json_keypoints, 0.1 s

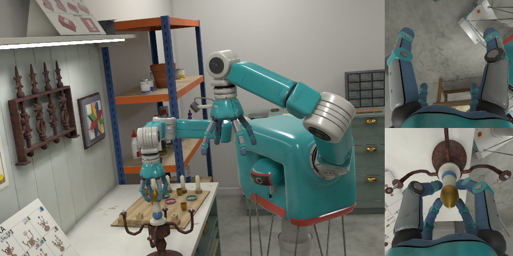R 483 -127 248, 0 0 -100, -16 99 0, 34, tips 0 -23 124, 25 0 124, 0 24 123, -24 0 124. L 384 274 490, 0 0 -100, 0 -100 0, 126, tips 0 73 123, 73 0 123, 0 -73 123, -73 0 123. Base. Camera 891 1271 774, -37 -91 -20, -91 39 -9
{"right": {"points": [482.2, -127.4, 367.7, 487.0, -154.1, 247.7, 478.3, -100.6, 247.7], "thumb": [0.0, -23.5, 123.5], "index": [24.6, 0.0, 123.6], "middle": [0.0, 24.1, 123.2], "ring": [-23.7, 0.0, 123.6]}, "left": {"points": [384.2, 274.0, 609.9, 384.1, 200.9, 490.0, 384.3, 347.0, 489.9], "thumb": [0.0, 72.7, 123.1], "index": [72.8, 0.0, 123.1], "middle": [0.0, -72.8, 123.1], "ring": [-72.8, 0.0, 123.1]}, "base": [0.0, 0.0, 0.000]}

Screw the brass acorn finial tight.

{"right": {"points": [481.9, -127.4, 367.2, 488.8, -141.9, 247.2, 475.6, -112.6, 247.2], "thumb": [0.0, -18.5, 121.5], "index": [16.6, 0.0, 120.6], "middle": [0.0, 16.1, 120.2], "ring": [-14.7, 0.0, 120.6]}, "left": {"points": [384.0, 274.1, 609.7, 384.1, 201.0, 489.8, 384.1, 347.1, 489.7]}}
